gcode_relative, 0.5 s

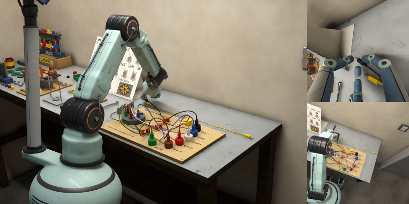R 586 157 41, 50 58 -65, -43 -48 -76, 24, tips 0 -20 147, 17 10 147, -17 10 147. Base. Camera -943 -977 782, 75 54 -38, 57 -82 -5

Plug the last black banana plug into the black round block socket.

G91 G1 X0.4 Y4.4 Z-4.3 A-0.1 B-0.2 C0.6 S24.3
